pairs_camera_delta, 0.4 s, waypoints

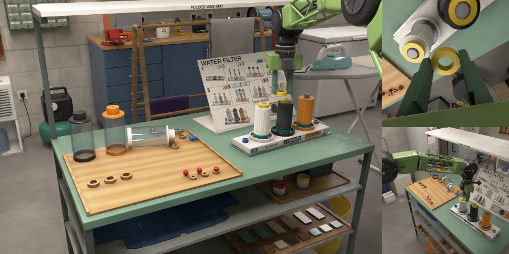R 312 -116 1327, 0 93 37, 100 -4 9, 38. Base. Camera 592, 0 -93 -38

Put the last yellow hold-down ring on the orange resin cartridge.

position x=+96 y=-25 z=+80 rotation rx=+0.0 ry=+6.4 rz=+2.2 grip=-10 | base forward=+0 left=+0 turn_left=+0.0
